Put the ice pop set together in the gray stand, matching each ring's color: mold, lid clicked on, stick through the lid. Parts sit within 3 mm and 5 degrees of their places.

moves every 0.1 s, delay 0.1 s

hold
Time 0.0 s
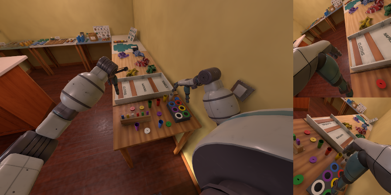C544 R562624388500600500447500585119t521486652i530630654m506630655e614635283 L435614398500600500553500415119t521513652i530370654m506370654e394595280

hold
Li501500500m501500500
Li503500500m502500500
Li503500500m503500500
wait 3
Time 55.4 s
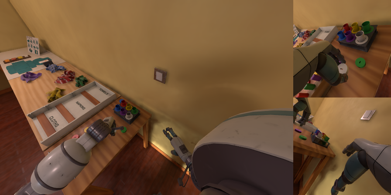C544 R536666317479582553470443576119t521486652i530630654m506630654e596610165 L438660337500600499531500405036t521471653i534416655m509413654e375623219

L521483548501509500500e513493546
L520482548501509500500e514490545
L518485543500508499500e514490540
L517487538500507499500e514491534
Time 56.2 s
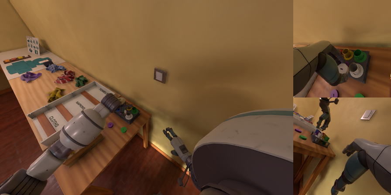C544 R536666316479582553470443576119t521486652i530630654m506630654e596610165 L452650369500600499511499401036t521471653i534416655m509413654e386617252

hold
hold
hold
hold
L502502500501500495500
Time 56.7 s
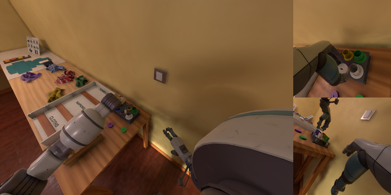C544 R536666316479582553470443576119t521486652i530630654m506630654e596610165 L452650369500600500511500401036t521471653i534416655m509413654e386616253

L504504499501500491500
L505505498501500489500
L505503499502500489500
L505507499502500486500
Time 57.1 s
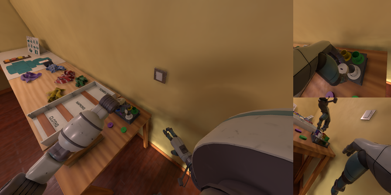C544 R536666316479582553470443576119t521486652i530630654m506630654e596610165 L454651369510599501511500401036t521471653i534416655m509413654e386619249

L504510500502500483500
L503510500502500481500
L503507500502500483500
L506503501501500496500
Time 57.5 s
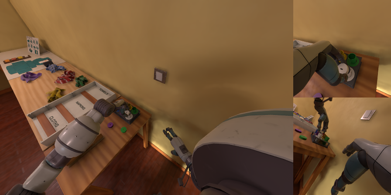C544 R536666316479582553470443576119t521486652i530630654m506630654e596609165 L457654369533594504511500401036t521471653i534416655m509413654e387624241

L510501501500500510500e505496514
L511500502499500518500e506492523
L508502501498500520500e508492525
L506503501498500520500e509492525
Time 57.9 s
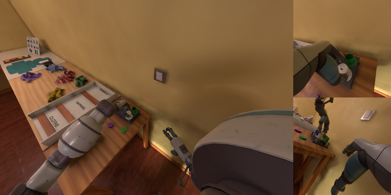C544 R536666316479582553470443576119t521486652i530630654m506630654e596610165 L460655370526597504511501401036t521471653i534416655m509413654e388624244

L505504500498500518500
L503503500499500511500
L501501500499500505500
hold
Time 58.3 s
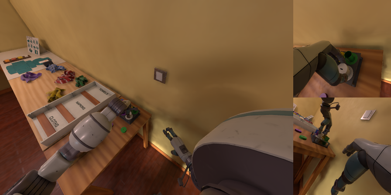C544 R536666316479582553470443576119t521486652i530630654m506630654e596610165 L461657370502600501511501401036t521471653i534416655m509413654e392621252

L500501500500500500500
Lt501479495i498512497m500510497
Lt500493499i499504499m500503499
Lt500501500i500499500m500499500
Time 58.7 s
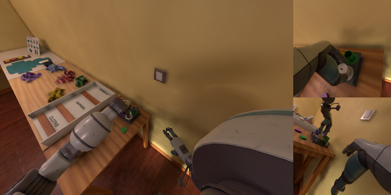C544 R536666316479582553470443576119t521486652i530630654m506630654e596609165 L461657370501600501511501401036t521471653i534416655m509413654e392621253

hold
Li500499500m500499500
Lt501500500m500499500
Lt500502500i500497500m500497500
Lt500504500i500496500m500496500
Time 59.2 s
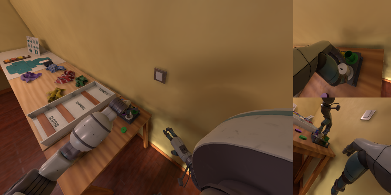C544 R536666316479582553470443576119t521486652i530630654m506630654e596609165 L461657370501600501511501401041t521473653i534413655m509411654e392621253

Lm500497500
Lt500501500i500497500m500499500
L500498500m500502500
L500492500499500501500
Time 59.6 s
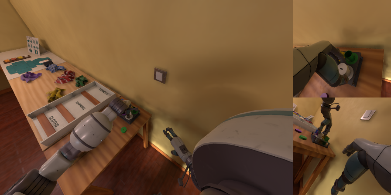C544 R536666316479582553470443576119t521486652i530630654m506630654e596609165 L461657370501600501511501401048t521476653i534409655m509407654e392621253

L500485500t500498500i499504499m500501500
L500487500t500495500i499507499m500503500
L498495499t500492500i500510500m500506500
L498499499t500490500i500511500m500510500
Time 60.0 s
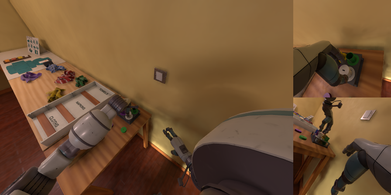C544 R536666316479582553470443576119t521486652i530630654m506630654e596610165 L461653369500600500511500401040t521473653i533413654m509410654e392620254

Lt500490500i500511500m500511500
Lt500491500i500505500m500511500
L500500500t500491500i500505500m500504500
Lt500498500m500504500
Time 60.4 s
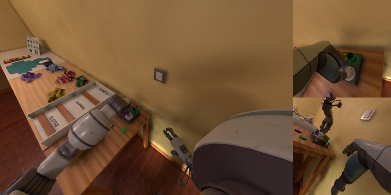C544 R536666316479582553470443576119t521486652i530630654m506630654e596609165 L460652369500600500511500401017t521461653i534424655m509424654e391620254

Lt500497500i500503500m500504500
Lm500502500
Lt501489497i499506498m500505498
Lt500499500i500501500m500501500
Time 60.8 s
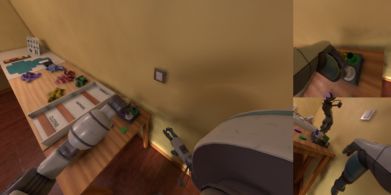C544 R536666316479582553470443576119t521486652i530630654m506630654e596609165 L460652369500600500511500401009t522457653i534428655m509427654e391620254

L500501500t500495499i500503499m500503499
L500505500t501490497i499505499m500505498
L500509500t500502500i500499500m500499500
L500513499t499506502i500496501m500497502
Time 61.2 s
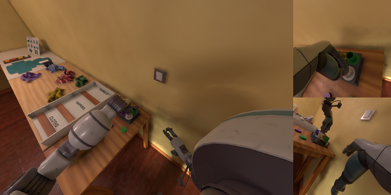C544 R536666316479582553470443576119t521486652i530630654m506630654e596609165 L460654369500600500511500401000t522448651i533433653m509432652e391620254

L500518497i501494502m500496502
L499523497t499509503i501493503
L499528497t499511503i502492503m500496502e501506494
L499529497t499513504i502491503
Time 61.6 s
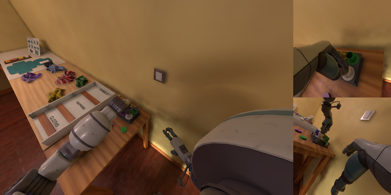C544 R536667317479582553470443576119t521486652i530630654m506630654e596610167 L460655371501600502511502401000t522449651i532433653m509430653e391621255

Lt499514504i502490503m501496503
L499529497497500501500t499516505i502489503m501496503
Lt499518505i503488503m501496503
L499526498t499520505m501495503
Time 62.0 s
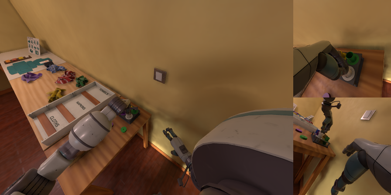C544 R536667317479582553470443576119t521486652i530630654m506630654e596610167 L460654371501600503510502401000t522448651i533432653m509429653e391621255

L499513498t498522505i503487504
L499498497t498526505i502485504m500492504
L499489497498499500500t498529504i502482503m500489503
L497483494499497500500t500513500i501482501m500487501
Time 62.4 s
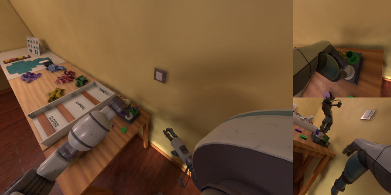C544 R537666316479582553470443576119t521486652i530630654m506630654e597609165 L460653368500600500511500401025t521467655i535420656m509423656e391620253

L494485485500492500500t501501498i499494498m500491498
L491494476500488500500t501498498i498498498m500493498e496504487
L490502472500486500500t501502499i499499499m500494499e496508483
L489506471500485501500t500507500i499494500m500492500
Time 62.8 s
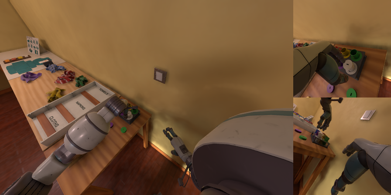C544 R536666316479582553470443576119t521486652i530630654m506630654e596609165 L457648361501600501524500403042t521473654i534410655m509412655e390621251

L490519473499486501500t500507500i500494500m500492500
L491531475499488500500
L493537480499490500500
L495535485499492500500i500499500e504512481
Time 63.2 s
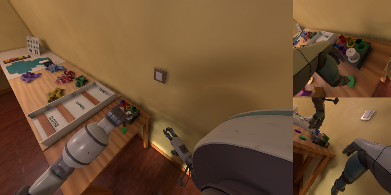C544 R536666316479582553470443576119t521486652i530630654m506630654e597609165 L453657350500600501542500409056t521480654i534404655m509403655e390627241

L496528489500494500500e502507487
L497519493e501505490
L499511496500499501500
hold
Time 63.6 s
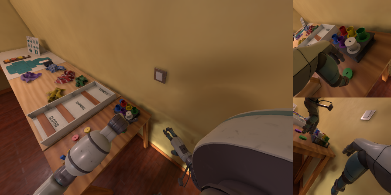C544 R536666316479582553470443576119t521486652i530630654m506630654e597609165 L451667346500600501549500413057t521481654i534403655m509403655e391631234

hold
hold
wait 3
L500502500
hold
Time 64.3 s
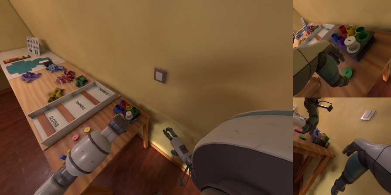C544 R536666316479582553470443576119t521486652i530630654m506630654e596609165 L451667346499600501549501413057t521481654i534403655m509403655e391631234

hold
hold
L501509499
L501518499t500497500i500502500m500502500
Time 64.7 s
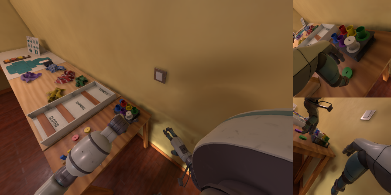C544 R536666316479582553470443576119t521486652i530630654m506630654e596609165 L451668346499600501549501413057t521481654i534403655m509403655e391631234

L501522499t500496499
L500519500t501490499i500505499m499505499
L500515499t500498500i500503500m500503500
L500510499t500497500i500505500m500505500
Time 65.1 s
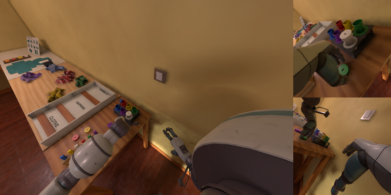C544 R536666316479582553470443576119t521486652i530630654m506630654e596609165 L451676345499600500549500413047t522474653i534407654m509406654e393633232

L500505500t499498500i500504500m500505500e499499500
L500503500i500505500m500505500
Lt500497500i500505500m500505500
Lt500496500i500505500m500505500
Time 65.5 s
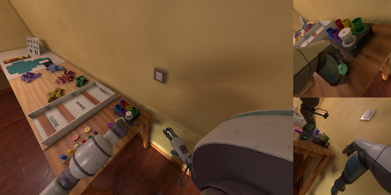C544 R536666317479582553470443576119t521486652i530630654m506630654e596610165 L452678346500600500549500413042t521474653i534412655m509412655e393634232

L499503500500500500500t500501500i500505500m500499500
Li500502500m500499500
Lt501488498i499505499m500506498
Lt502477495i499509497m499512496
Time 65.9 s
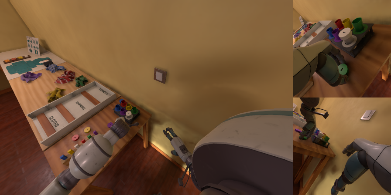C544 R536666316479582553470443576119t521486652i530630654m506630654e596609165 L451678346500600500549500413041t521475653i534416655m509412655e393634231

Lt503469492i498513496m499515495
hold
L500501500i498513497
L500492502500501500500
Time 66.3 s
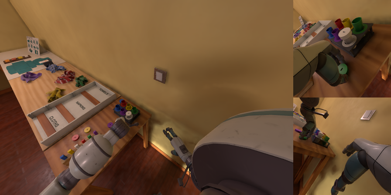C544 R536666316479582553470443576119t521486652i530630654m506630654e596609165 L452678346500600500549500413036t521473653i533417654m509415654e393634231

L501480504500503500500
L502466508500507500500e490487514
L504458510500510500500e487482518
L504455514500514500500e486478521
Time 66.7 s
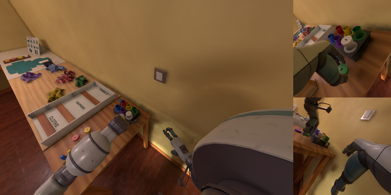C544 R536666316479582553470443576119t521486652i530630654m506630654e596609165 L452667348500600500542500409036t521472653i533417654m508415654e391631234

L505458516500517500500e486477521
L506471518499518500500
L507484519499519500500
L507492519500519499500
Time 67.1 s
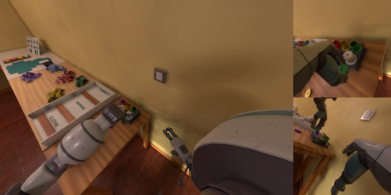C544 R536666316479582553470443576119t521486652i530630654m506630654e596609165 L455652355499600500518500402036t521472653i533417654m508415654e385622243

L506496519501519499500
L506499519500520499500
L506500519500520499500
L506500519500519499500t501471492
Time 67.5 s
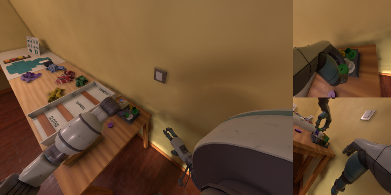C544 R536666316479582553470443576119t521486652i530630654m506630654e596609165 L458650363499600500489500401036t521472653i533417654m508415654e383616249

L506500519500519499500e496484516
L506500519500519499500e498483517
L506500519500519499500e501484517
L507501519501520499500
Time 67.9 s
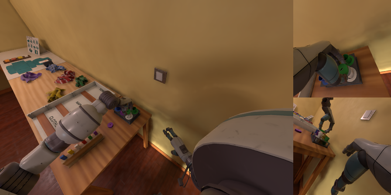C544 R536666316479582553470443576119t521486652i530630654m506630654e596610165 L460650371499600500461499408036t521472653i533417654m508415654e382609256

L507501519501520499500
L506501519500519500500
L506499519500519500500
L506500519500519499500
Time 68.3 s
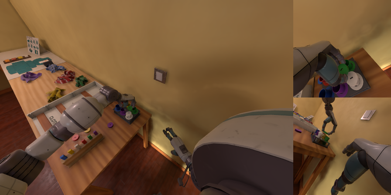C544 R536666316479582553470443576119t521486652i530630654m506630654e596610165 L463650380499600500436500423036t521472653i533417654m508415654e384603265

L506500519500519499500
L506500518500517500500
L505499516500515500500
L504500511500512500500
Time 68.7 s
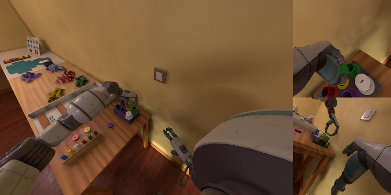C544 R536666316479582553470443576119t521486652i530630654m506630654e596610165 L466650388500600500418500443036t521472653i533417654m508415654e391599274

L503500507500508500500
L501500504
L500499501500501500500
hold
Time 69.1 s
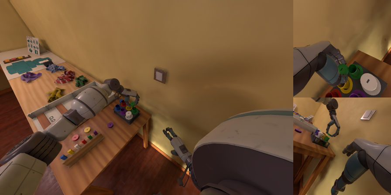C544 R536666316479582553470443576119t521486652i530630654m506630654e596610165 L467650390500600500412500452036t521472653i533417654m508415654e395597279

hold
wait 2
L500500501
hold
hold
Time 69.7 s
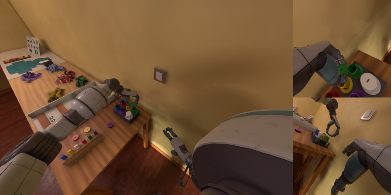C544 R536666316479582553470443576119t521486652i530630654m506630654e596610165 L467650390500600500412500452036t521472653i533417654m508415654e395597279

L499500500
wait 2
L501501499497501498500
L501502497493501496500
L501503497491500495500
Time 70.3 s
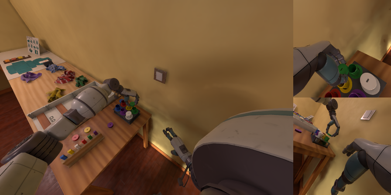C544 R536666317479582553470443576119t521486652i530630654m506630654e596610165 L467651390502600497412501452036t521472653i533417654m508415654e396597280

L501504497490500494500
L502507497487500493500
L502510497485500492500
L502509497484500491500
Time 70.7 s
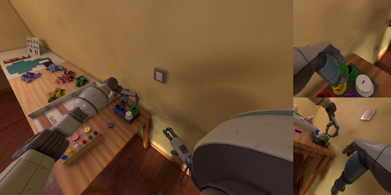C544 R536666317479582553470443576119t521486652i530630654m506630654e596610165 L468653388512597480412501452036t521472653i533417654m508415654e401598283

L502507497485500492500
L503503494497500499500e499500500
L505502491510500506500e478505485
L503501490516500509500e471507478
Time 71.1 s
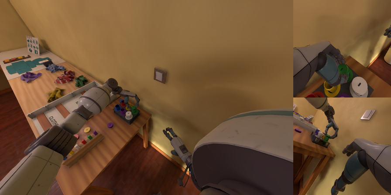C544 R536667316479582553470443576119t521486652i530630654m506630654e596609164 L469655385518593469412501452036t520472653i533417654m508415654e407598286

L503501492517500509500
L503503494517500509500
L503506496516500508500
L501506497510500505500
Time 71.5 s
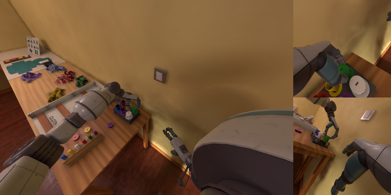C544 R536666317479582553470443576119t521486652i530630654m506630654e596610165 L470656384505600494412501452036t520472653i533417654m508415654e396601278

hold
hold
hold
L498498501
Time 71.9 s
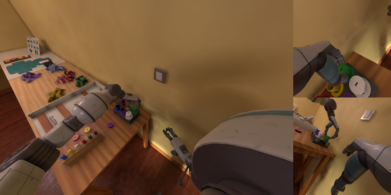C544 R536666316479582553470443576119t521486652i530630654m506630654e596610165 L471656384502600500412502452036t520472653i533417654m508415654e394602275

L497491503
L494487510500501501500
L492485517500502500500
L491490518499502500500
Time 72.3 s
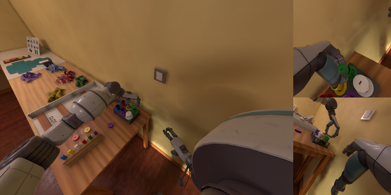C544 R536666316479582553470443576119t521486652i530630654m506630654e597609165 L469652386502600500412501453036t520472653i533417654m508415654e394600276

L494496514500502500500
L497499507
L498500502
hold
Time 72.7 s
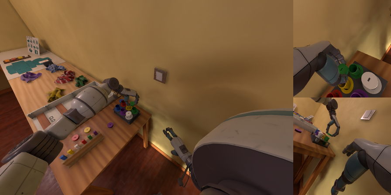C544 R536666316479582553470443576119t521486652i530630654m506630654e596609165 L466650391502600499411501455036t520472653i533417654m508415654e396597280

hold
L502504496493500497500
L503507493486501493500e512499509
L504509494483501491500e517499512
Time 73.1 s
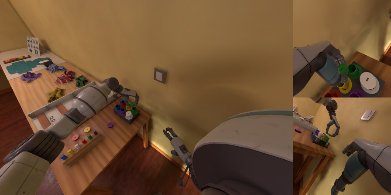C544 R536666316479582553470443576119t521486652i530630654m506630654e596610165 L467651389505600493411501455036t520472653i533417654m508415654e397597281

L502510496483500491500e521499514
L502509497483500492500
L501506497485500493500
L503504494497500499500
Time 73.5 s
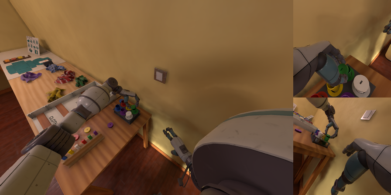C544 R536666316479582553470443576119t521486652i530630654m506630654e596609165 L469654386518593469410502456036t520472653i533417654m508415654e406597286

L504503491510500505500
L503500490517500508500
L503500492518500508500
L503504494517500508500
